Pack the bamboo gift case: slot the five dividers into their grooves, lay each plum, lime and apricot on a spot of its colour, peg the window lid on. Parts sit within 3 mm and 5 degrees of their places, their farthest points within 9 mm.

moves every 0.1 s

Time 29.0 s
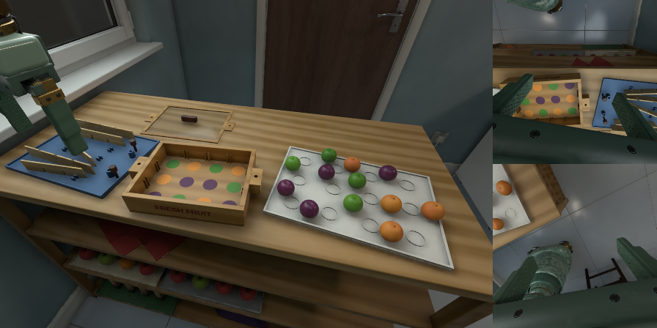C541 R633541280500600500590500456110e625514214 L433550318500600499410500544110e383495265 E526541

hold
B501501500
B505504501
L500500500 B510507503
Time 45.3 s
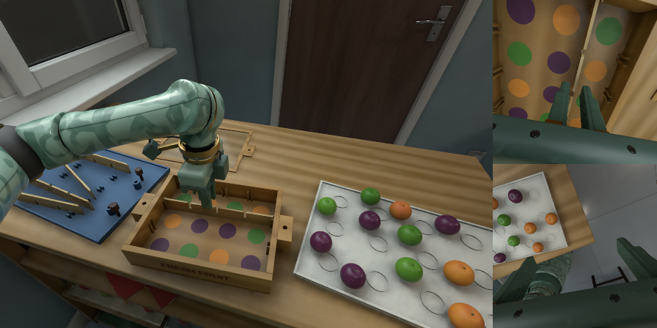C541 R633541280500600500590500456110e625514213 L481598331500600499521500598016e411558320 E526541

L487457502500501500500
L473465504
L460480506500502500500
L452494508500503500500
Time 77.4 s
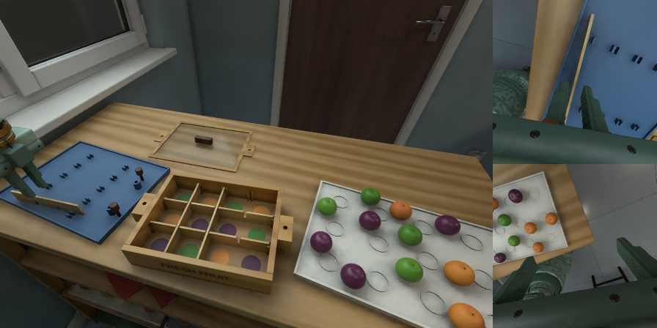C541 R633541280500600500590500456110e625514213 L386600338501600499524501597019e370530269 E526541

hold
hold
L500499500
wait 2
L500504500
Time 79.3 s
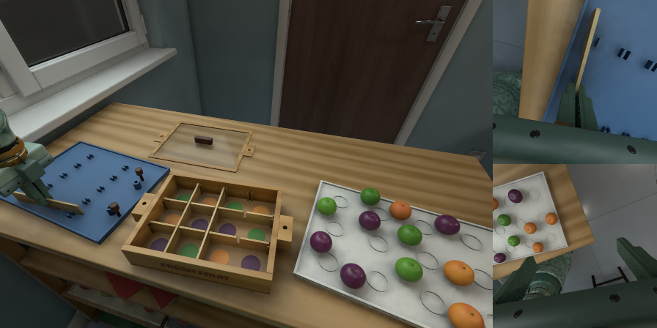C541 R633541280500600500590500456110e625514214 L386609338500600499524500597003e370532271 E526541

hold
hold
L500491500
L501480500
L502465499
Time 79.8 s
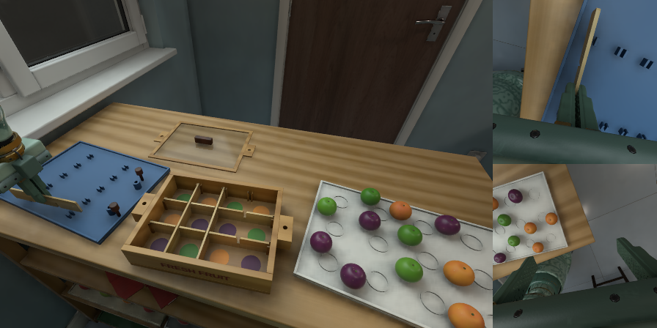C541 R633541280500600500590500456110e625514213 L387605338500600500524500597003e370531270 E526541

L505456498
L514461497500504500500e500496497
L523471496500508500500e500500500
L531484495500512500500
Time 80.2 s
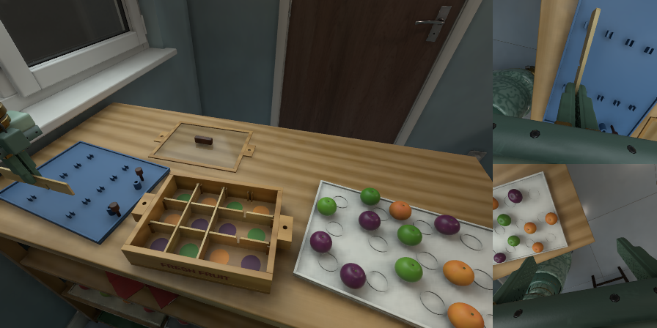C541 R633541280500600500590500456110e625514214 L392589337500600500530500596003e370529269 E526541

L535495494499516500500
L540500494499518499500
L544501493500518499500
L546501492500518500500
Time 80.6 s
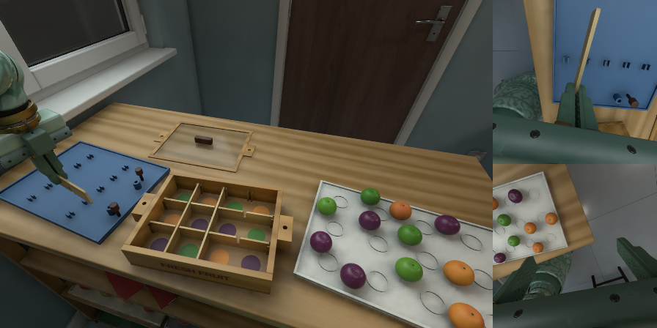C541 R633541280500600500590500456110e625514213 L409588335500600499553500585003e371530273 E526541

L547500492500518500500
L547501492500518499500
L546501492500519499500
L546501492500519500500
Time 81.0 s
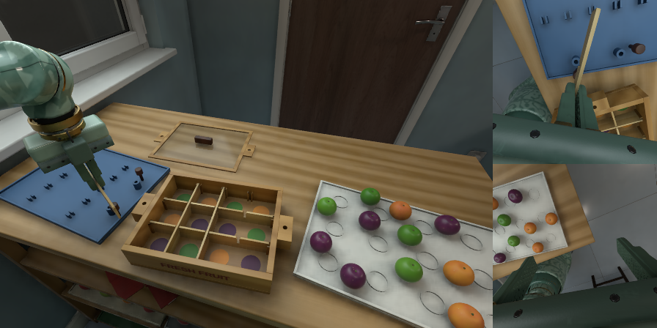C541 R633541280500600500590500456110e625514214 L430588331500600499574500567003e374535285 E526541

L547501493500518500500
L547501493499518500500
L547500492500518499500e528521537
L547500492500518499500
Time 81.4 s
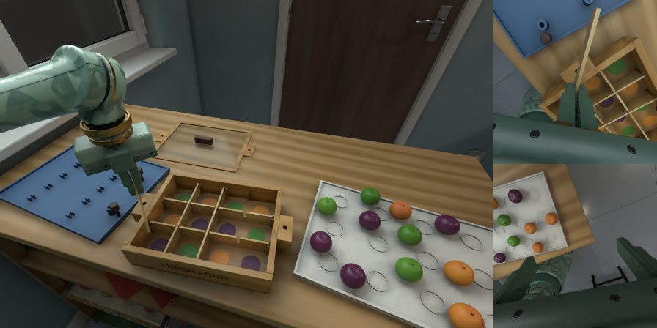C541 R633541280500600500590500456110e625514213 L450589328500600499590501544003e384546301 E526541

L546500492500518500500
L546502492500518500500
L547501492500518499500
L547500492500518499500
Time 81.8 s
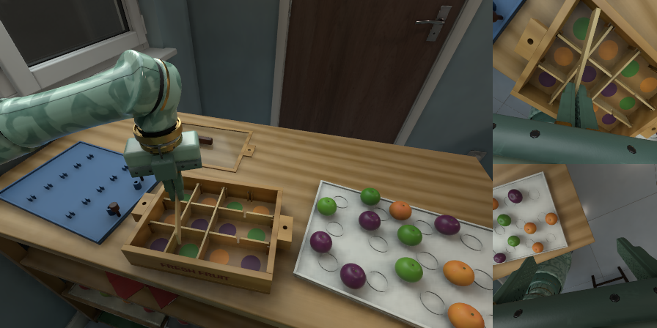C541 R633541280500600500590500456110e625514213 L471589324500600499598501518003e401552316 E526541

L546500492500518500500
L541501493500518500500
L535501494500518499500
L530502494500515499500
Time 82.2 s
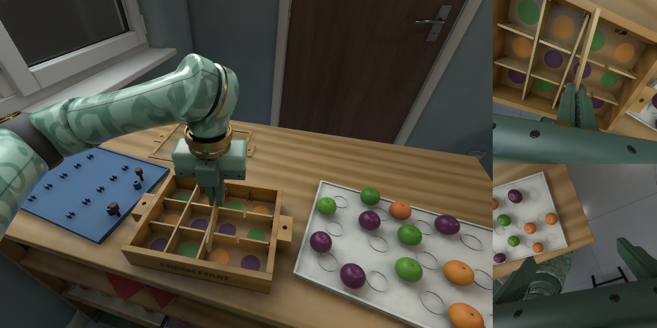C541 R633541280500600500590500456110e625514214 L489590321499600499599501490003e420555324 E526541

L526505495500511499500
L521508496500506499500e519504504
L514510497
L507507498
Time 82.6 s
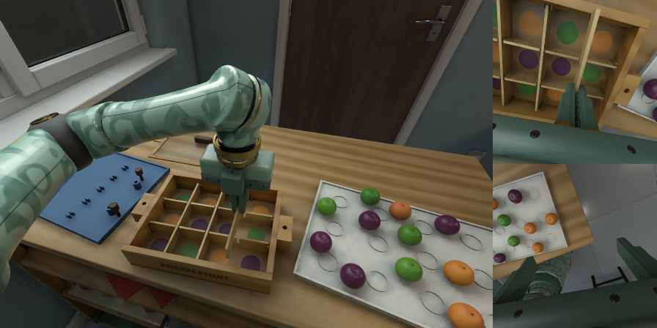C541 R633541280500600500590500456110e625514214 L498593320500600499598500479003e429557326 E526541

L502503499500500500500
hold
L499499500
hold
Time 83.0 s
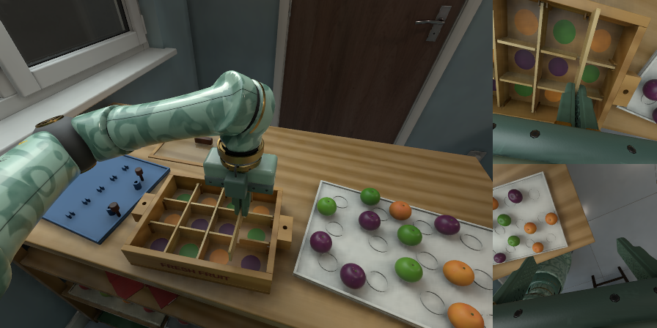C541 R633541280500600500590500456110e625514214 L499594320500600499598500479003e429558326 E526541

L499501500
L499504499499500500500
L499507499
L500510500
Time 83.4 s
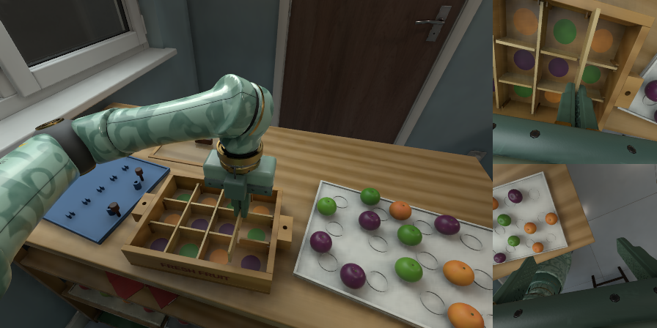C541 R633541280500600500590500456110e625514214 L499596320500600498598500479003e429559326 E526541

L500512500
L500512499
L500513499
L499515499
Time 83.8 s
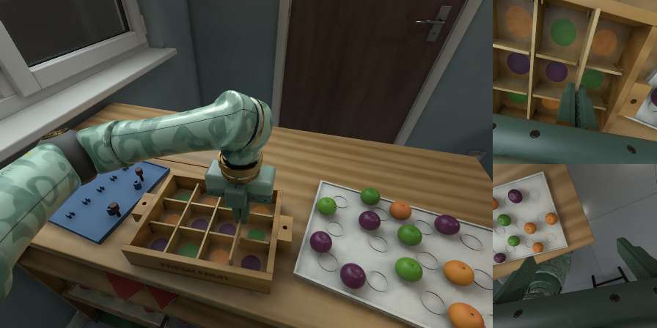C541 R633541280500600500590500456110e625514214 L499601320500600497598500479003e429564325 E526541

L499516500
L500516500
L500510499
L500503499
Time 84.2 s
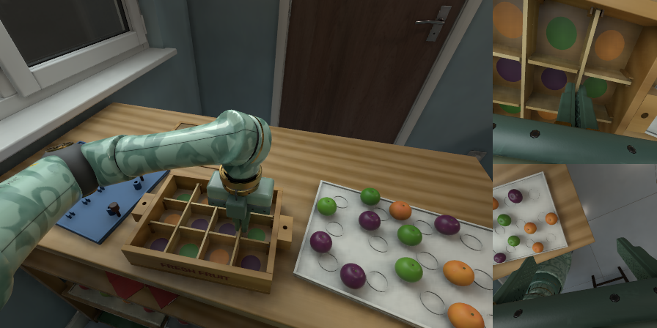C541 R633541280500600500590500456110e625514214 L499608319500600498598500479003e428569323 E526541

hold
hold
L500500500500500500513
hold
hold
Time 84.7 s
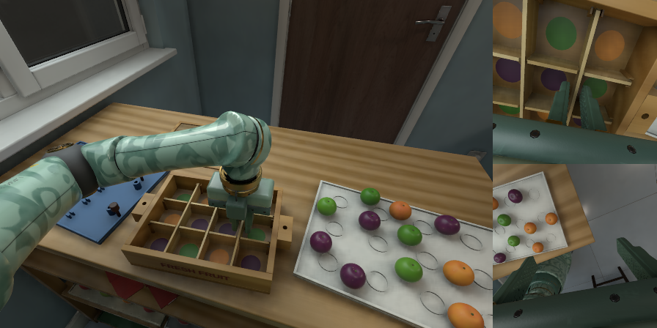C541 R633541280500600500590500456110e625514214 L499608320500600498598500479016e428569323 E526541

L499499499
hold
hold
hold
L500493500
